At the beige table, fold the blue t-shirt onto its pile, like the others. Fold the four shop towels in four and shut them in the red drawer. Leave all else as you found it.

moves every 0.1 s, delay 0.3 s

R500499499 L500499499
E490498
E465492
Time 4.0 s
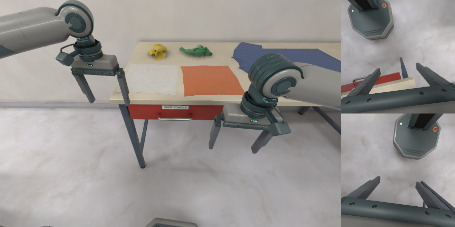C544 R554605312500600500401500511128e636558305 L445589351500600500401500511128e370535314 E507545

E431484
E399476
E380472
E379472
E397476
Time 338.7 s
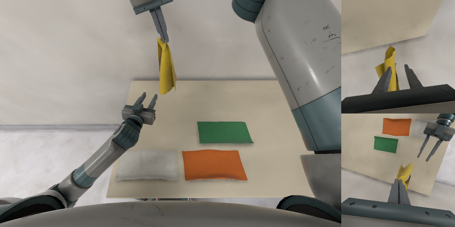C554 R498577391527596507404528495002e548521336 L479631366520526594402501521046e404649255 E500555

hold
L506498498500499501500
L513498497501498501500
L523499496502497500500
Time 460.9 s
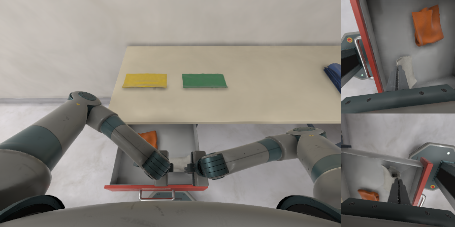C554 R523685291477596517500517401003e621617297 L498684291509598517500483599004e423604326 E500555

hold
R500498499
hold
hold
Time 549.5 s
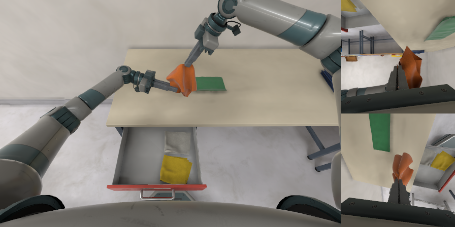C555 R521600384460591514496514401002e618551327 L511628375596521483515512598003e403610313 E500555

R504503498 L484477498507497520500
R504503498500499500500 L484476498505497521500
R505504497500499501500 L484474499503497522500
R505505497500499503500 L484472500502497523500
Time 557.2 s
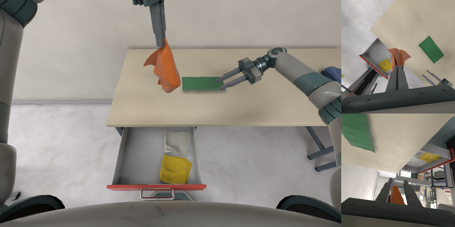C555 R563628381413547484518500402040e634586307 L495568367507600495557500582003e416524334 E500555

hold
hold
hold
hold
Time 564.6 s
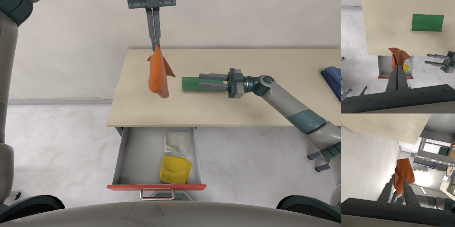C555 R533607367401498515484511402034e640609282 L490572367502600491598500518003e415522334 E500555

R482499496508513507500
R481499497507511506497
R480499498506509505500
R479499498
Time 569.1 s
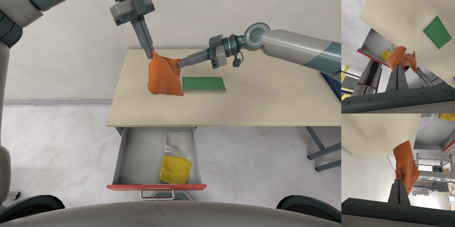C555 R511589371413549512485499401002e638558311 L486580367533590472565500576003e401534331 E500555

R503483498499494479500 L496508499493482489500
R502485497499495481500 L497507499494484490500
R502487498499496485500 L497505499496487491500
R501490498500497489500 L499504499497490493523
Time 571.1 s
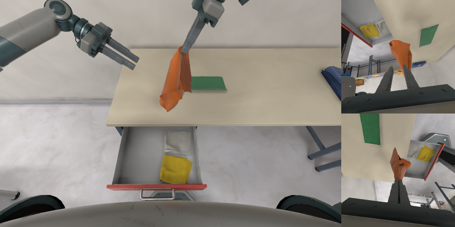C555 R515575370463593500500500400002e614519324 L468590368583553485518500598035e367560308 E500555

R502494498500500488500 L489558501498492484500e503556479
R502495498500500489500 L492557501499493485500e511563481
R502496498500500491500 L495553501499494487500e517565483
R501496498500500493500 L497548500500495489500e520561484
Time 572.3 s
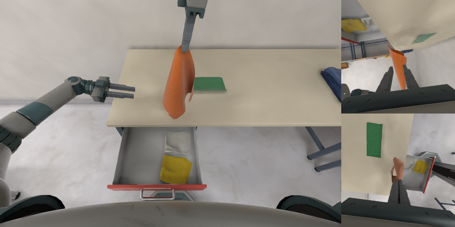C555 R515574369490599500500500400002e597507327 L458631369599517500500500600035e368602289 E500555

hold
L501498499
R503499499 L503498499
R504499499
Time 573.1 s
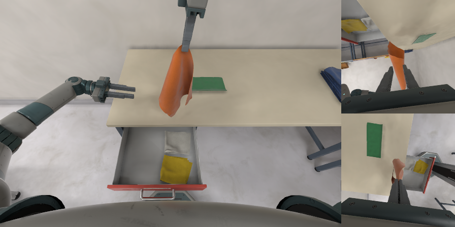C555 R516574369490599500500500400002e597507327 L458631369599517500500500600035e368603289 E500555

hold
hold
hold
hold
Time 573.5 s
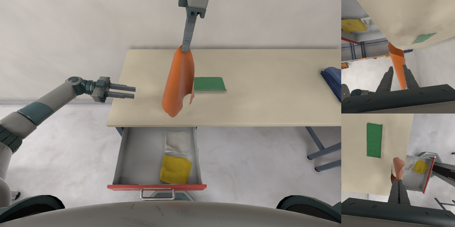C555 R516574369490599500500500400002e597507327 L459631370599517500500500600035e368603289 E500555

hold
hold
hold
hold
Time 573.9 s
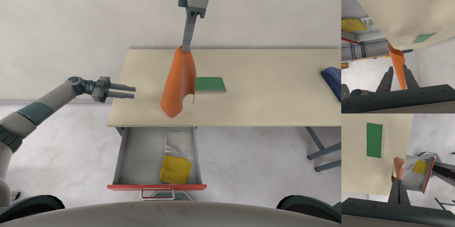C555 R516574369490599500500500400002e597507327 L459631370599517500500500600035e368603289 E500555

hold
hold
hold
hold
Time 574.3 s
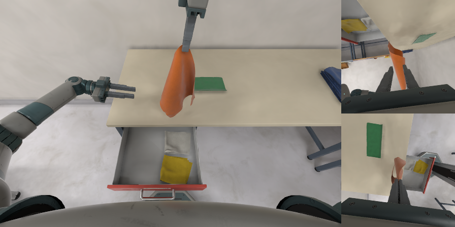C555 R516574369490599500500500400002e597507327 L459631370599517500500500600035e368603289 E500555

hold
hold
hold
hold
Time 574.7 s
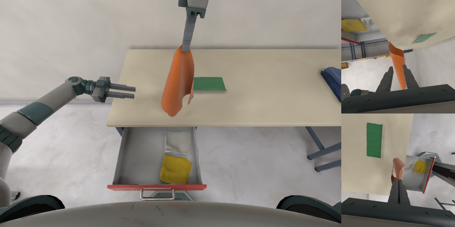C555 R516574369490599500500500400002e597507327 L459631370599517500500500600035e368603289 E500555

hold
hold
hold
hold
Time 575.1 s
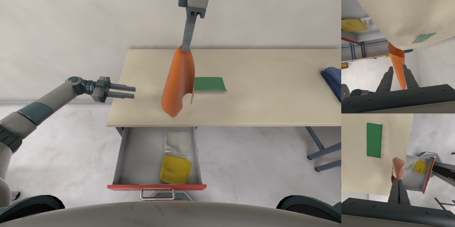C555 R516574369490599500500500400002e597507327 L459631370599517500500500600035e368603289 E500555

hold
hold
hold
hold
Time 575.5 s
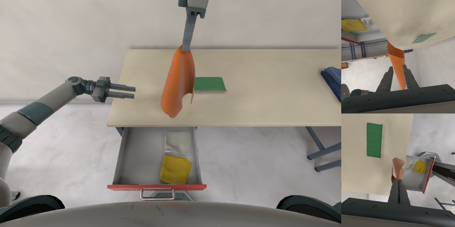C555 R516574369490599500500500400002e597507327 L459631370599517500500500600035e368603289 E500555

hold
hold
hold
hold
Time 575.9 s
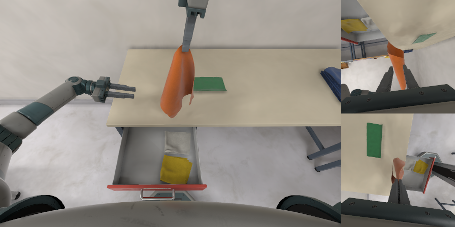C555 R516574369490599500500500400002e597507327 L459631370599517500500500600035e368603289 E500555

hold
hold
hold
hold
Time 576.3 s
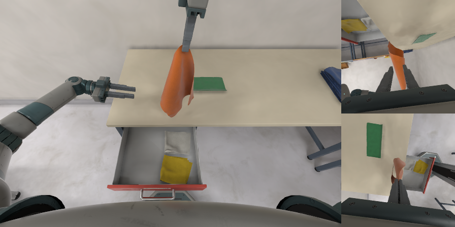C555 R516574369490599500500500400002e597507327 L459631370599517500500500600035e368603289 E500555

hold
hold
hold
hold
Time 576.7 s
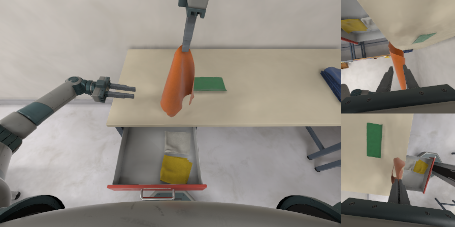C555 R516574369490599500500500400002e597507327 L459631370599517500500500600035e368603289 E500555

hold
hold
hold
hold
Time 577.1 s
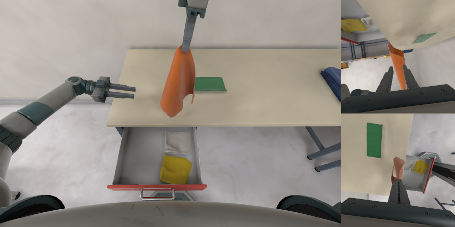C555 R516574369490599500500500400002e597507327 L459631370599517500500500600035e368603289 E500555

hold
hold
hold
hold
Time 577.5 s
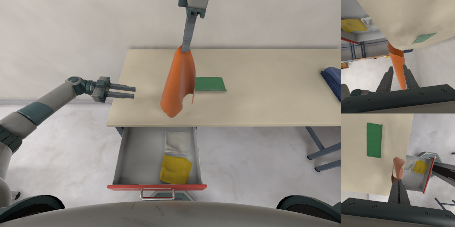C555 R516574369490599500500500400002e597507327 L459631370599517500500500600035e368603289 E500555

hold
hold
hold
R501499499500502500500 L502499499
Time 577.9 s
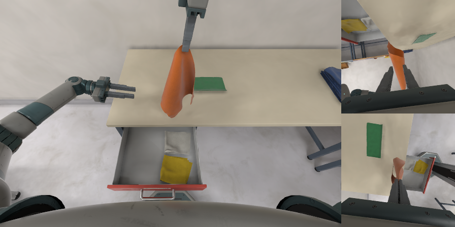C555 R516574369490599500500500400002e597507327 L459631370599517500500500600035e368603289 E500555

R502499499500504500500 L502499498
R502499499500508500500 L503500497
R502499499500512500500 L504500496500499499500
R502498499500516500500 L505501495
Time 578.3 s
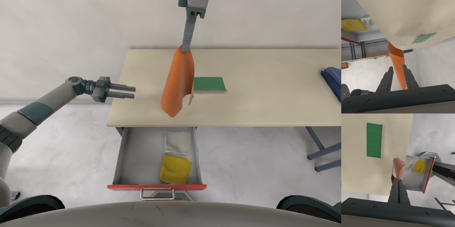C555 R516574369490599500499500400002e597507327 L459631370599517500500500600035e368603289 E500555

R502498499500520500500 L506501494
R502498499500522500500e497492497 L507501494500499499500
R502498499500523500500 L507502493
R503498499500523500500 L508502493500499499500
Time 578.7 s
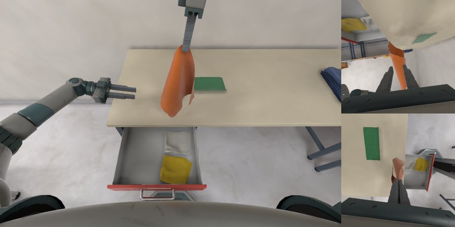C555 R516574369490600501487500401002e597506326 L460631369599516501499500600035e368603288 E500555

R502497499500523500500 L508502494500498499500
R503498499500523499500 L508501494
R502498499500523499500 L508501494
R502498499500523499500e494491497 L508502494500499499500e504511495
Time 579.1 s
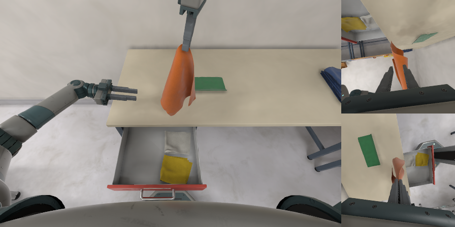C555 R517573370491600503463500407002e597504325 L461632367599515502498500600035e368604287 E500555

R502498499500523500500 L509502494500499499500e506513495
R502498499500523500500 L510502494500499498500
R502498499500523500500 L510501494
R503498500500524500500 L510502494500499499500
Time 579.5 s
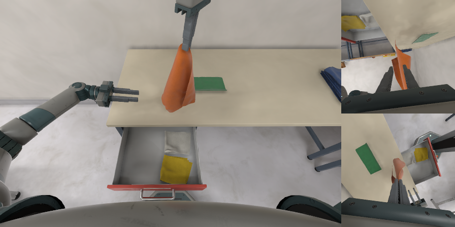C555 R517573370493600505442500419002e596501324 L464633366599515503497500600035e367606285 E500555

R503498500500524500500 L510502494500498499497
R503498500500524500500e493491497 L510502494
R503498499500523500500 L511501494500499498500
R503497499500523500500 L511501495500499498500
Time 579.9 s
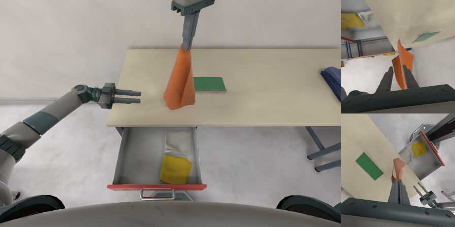C555 R517572370494600506424500435002e595498323 L466633364599513504496500600034e369609283 E500555

R502497499499523500500 L512501494500499498500
R503498500499523500500 L513502494
R503498500499523500500 L513502494501499498500
R503498500500521500500 L512501495
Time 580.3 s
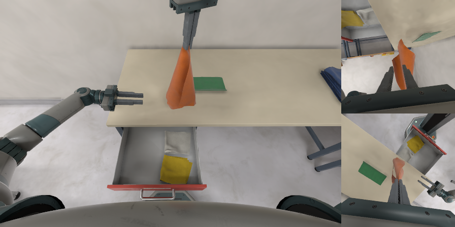C555 R518572370496600507410500456002e593495321 L469634363599511505495500600032e369611282 E500555

R502498499500519500500e492493498 L511501495
R502498499500515500500 L509500496500499499500
R502499499500511500500
L504500498
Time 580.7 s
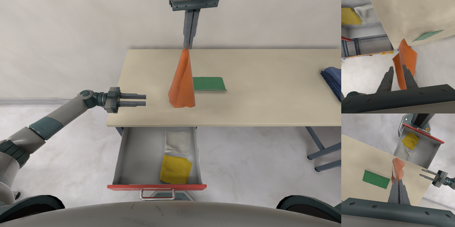C555 R518572371498600507402500478002e591493321 L473635361599510506494500600032e370613281 E500555

hold
R501499499
R501499498500501500500
hold
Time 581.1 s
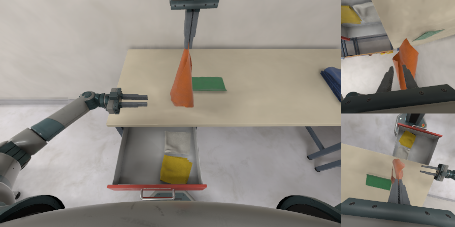C554 R518572371499600507401500490002e590491320 L475635361599509507493500600032e371614281 E500555

hold
hold
R501499499
hold
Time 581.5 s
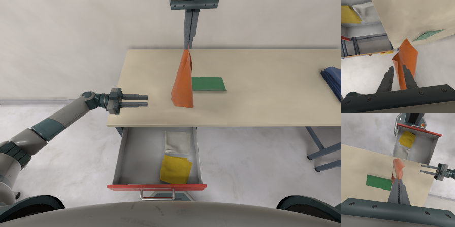C555 R518572371499600507400500491002e590491320 L475636361599509507493500600032e371614280 E500555

hold
hold
hold
hold
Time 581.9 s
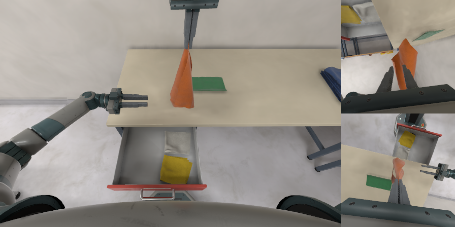C555 R518572371499600507400500491002e590491320 L475636361599509507493500600032e371614280 E500555

hold
hold
hold
hold
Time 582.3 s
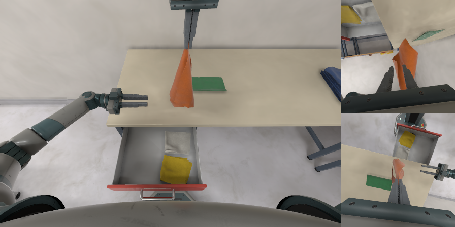C555 R518572371499600507400500491002e590491320 L475636361599509507493500600032e371614280 E500555

hold
hold
hold
hold
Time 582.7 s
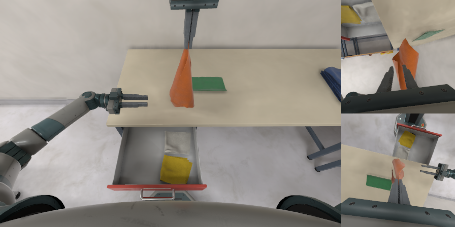C555 R518572371499600507400500491002e590491320 L475636361599509507493500600032e371614280 E500555

hold
hold
hold
hold
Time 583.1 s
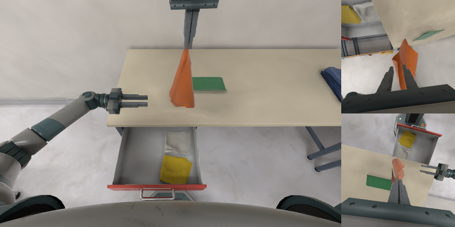C555 R518572371499600507400500491002e590491320 L475636361599509507493500600032e371614280 E500555

hold
L503500500500503499500
L505500502499506497500
L509501506498511494500
L513501508497515492500
L518501510497519490500e557515545
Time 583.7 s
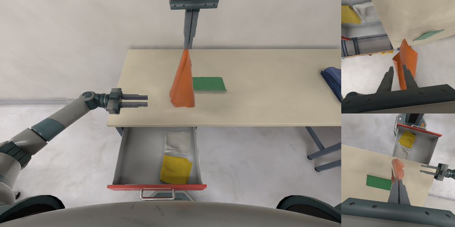C554 R518572371499600507400500491002e590491320 L475636361599509507493500600032e371614281 E500555

L523501509496521489500e567513552
L527500507496521489500e574510552
L530500504496520490500e575505549
L531499502497517492500e570501542
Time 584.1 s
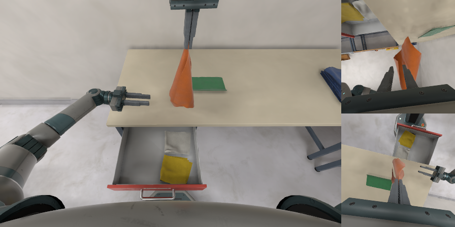C554 R518572371499600507400500491002e590491320 L478636363600501493507503600032e381618290 E500555

L533499500498514494497e562497536
L534498498498509496497e548497526
L535498496499506498497
L537496491
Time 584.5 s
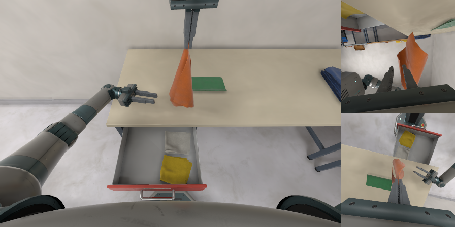C555 R518572371499600507400500491002e590491319 L485637366596489472528505596032e402620304 E500555

L539494487
L540493484
L540492483
L537493484
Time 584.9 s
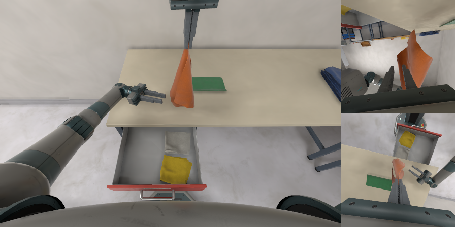C555 R518572371499600507400500491002e589491319 L496637365592485465536505593029e414621310 E500555

L533493486e508507497
L526495488e507505498
L519496491e506502500
L511497494e505501501
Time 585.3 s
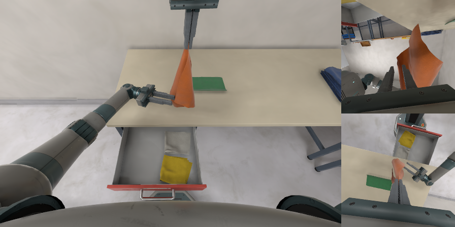C555 R518572371499600507400500491002e590491320 L508635361592486464537505593029e417624307 E500555

hold
hold
L501499498500500500471
hold
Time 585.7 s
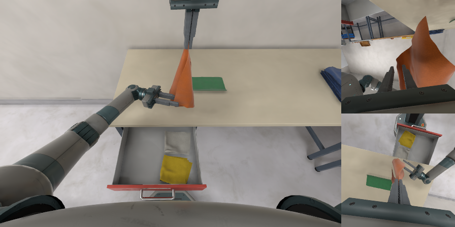C555 R518572371499600507400500491002e589491320 L515634358592485464537505593029e418626306 E500555

hold
L500499499
hold
hold
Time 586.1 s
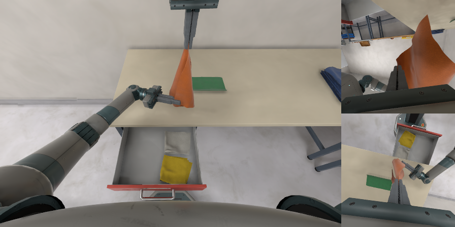C555 R518572371499600507400500491002e589491320 L515634358592485464537505593002e418626306 E500555

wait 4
L499499498
hold
hold
hold
L500499499
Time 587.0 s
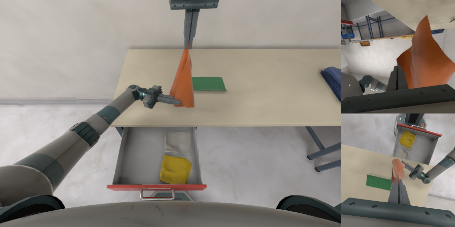C555 R518572371499600507400500491002e589491320 L515634358592485464537505593002e418626306 E500555

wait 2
R500499500500502500500 L498498500501499501500
R500499501499505500500 L494498502502499502500
R500499503498509501500 L488496505503497504500
R500500504497512501500 L482495508504496506500
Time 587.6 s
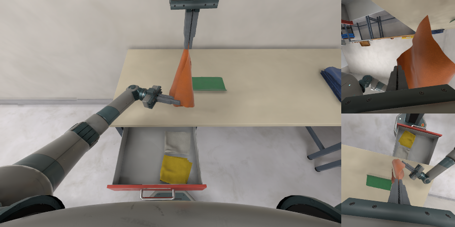C555 R518572371499600507400500491002e589491320 L515634358592485464537505593002e418626306 E500555

R499500507496516501500 L477493511505495508500
R499501508495519501500 L472491513506494510500
R499501510495521501500 L470490515506494511500
R499502511494522501500e484507509 L468489516506494512500e465477504
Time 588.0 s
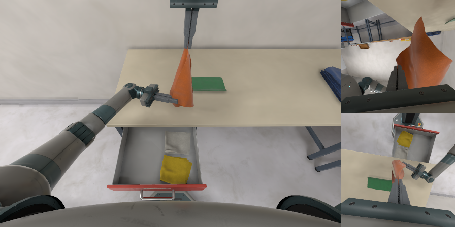C555 R518572372499600505400499500002e589491320 L511633360594491467534504594002e414625306 E500555

R498502511494522501500 L468488516506494512500
R498503511494522501500 L468487517506494513500
R498503511495522501500 L467487517505494513500
R498504512494522501500 L468486518504495513500
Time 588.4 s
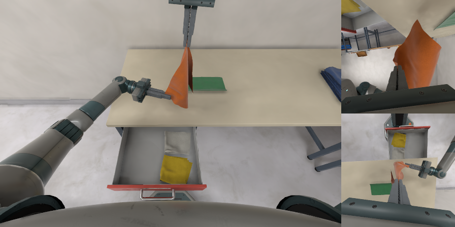C555 R518572375498600499402499521002e585493322 L502630364596503472528502596002e404620305 E500555

R498504512494522502500 L468485518504495514500
R497504513493521503500 L468483518503495514500
R497505513493521505500e495527516 L467482518503495515500
R496506513492521507500 L467480519503495515500
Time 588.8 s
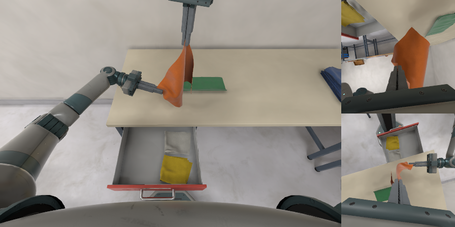C555 R517574379497600493410500544002e581495324 L492627370596518479522500598002e394612306 E500555

R496507513492521508500 L467480519503495515500e480464509
R497508514491520509500 L468479520503495515500e483463510
R496508514492520509500 L469479520502495515500e486463510
R496509514492520510500e502529513 L470480520502495515500
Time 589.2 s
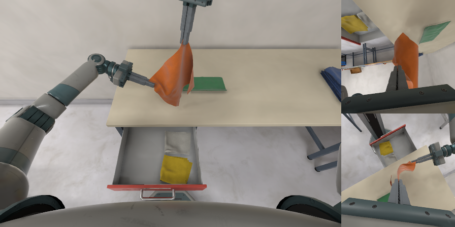C555 R516575384489599486422500562002e580501328 L482621376593533484517500599002e387603308 E500555

R496509514493520510500e507531512 L471481519502496516500
R497510514493519510500e509533511 L472481519502496516500
R497511514494519511500e511531510 L474481520502496516500
R497513514494519512500e512529508 L475481520502496516500
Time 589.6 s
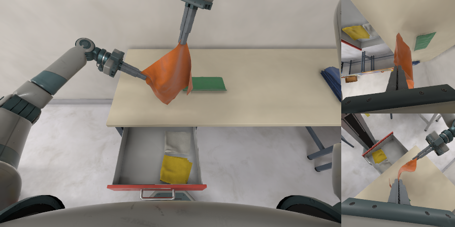C555 R514578388477595481437500578002e580508331 L472615382587547490512500599002e381592310 E500555

R497515513494519513500e516532507 L476482520501497516500
R497515514495519514500e520534506 L476482519501497516500
R497517514495518514500e521538505 L477483520501497516500
R497517515495518515500e520536504 L478483520501497517500
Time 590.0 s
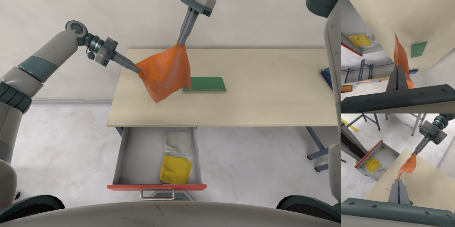C555 R512582393462591480454500589002e584517334 L464610388579561494508500600002e379582313 E500555

R497518516496517515500e520539503 L480485521501497517500
R497519517496517516500e521542501 L481487522501497517500
R497520518497517517500e520545502 L482489523501497518500
R497522518498516517500 L482491524501497518500
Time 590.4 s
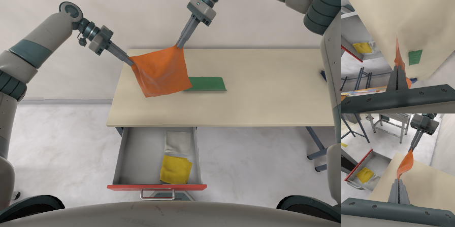C555 R511587398446583484471500596002e591526335 L457605395568574497505500600002e381572318 E500555

R497521518499514516500 L485492523501497517500
R497519517499512515500e511545499 L487493521501497515500
R497515514500510512500e507539500 L490495517501498512500
R498511510500507509500 L492496512501499509500
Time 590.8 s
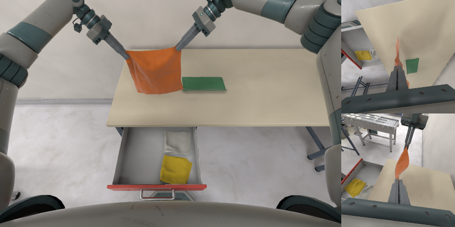C555 R510594404431572492488500599002e599538335 L451603402553585499502500600002e386563323 E500555

R499506506500505506500 L495498507
L497498503500499503500
hold
R500500498
